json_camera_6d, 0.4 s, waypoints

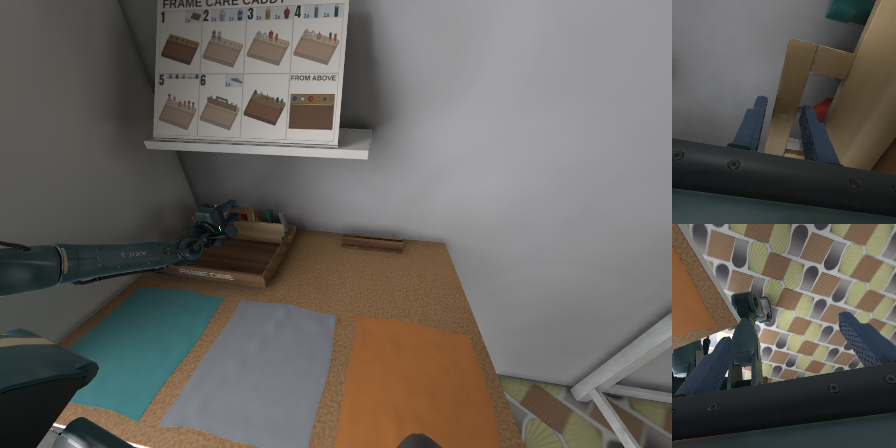R 405 238 175, -1 84 55, 95 18 -26, 110. L -326 -47 709, 17 -54 82, 0 84 55, 36. Base. Head 18 33. Camera 475, 0 -84 -55
{"right": {"position": [0.405, 0.238, 0.175], "rotation": [0.310, -0.517, 0.798, 0.951, 0.175, -0.256], "gripper": 0.110}, "left": {"position": [-0.326, -0.047, 0.709], "rotation": [0.985, 0.097, -0.144, -0.002, 0.835, 0.550], "gripper": 0.036}, "base": [0.000, 0.000, 0.000], "head": [0.314, 0.578]}

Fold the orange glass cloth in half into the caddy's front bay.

{"right": {"position": [0.404, 0.238, 0.176], "rotation": [0.310, -0.519, 0.796, 0.951, 0.170, -0.259], "gripper": 0.110}, "left": {"position": [-0.328, -0.043, 0.704], "rotation": [0.985, 0.099, -0.142, -0.005, 0.836, 0.548], "gripper": 0.036}, "base": [0.000, 0.000, 0.000], "head": [0.305, 0.584]}
